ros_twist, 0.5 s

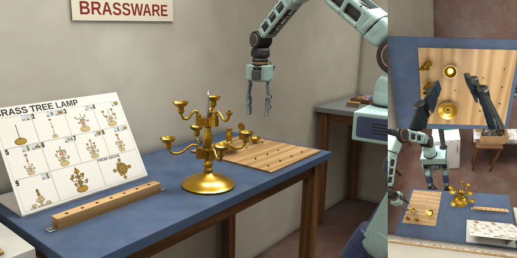R 585 -166 141, 1 0 -100, -98 -20 -1, 60. Base. Camera -263 1295 460, 61 -76 -23, -78 -63 -1

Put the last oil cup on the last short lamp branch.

twist: {linear: {x: 0.006, y: 0.005, z: -0.135}, angular: {x: 0.01, y: 0.03, z: -0.67}}
gripper: {position: 0.060}
cmd_vel: {linear: {x: 0.000, y: 0.000}, angular: {z: 0.000}}
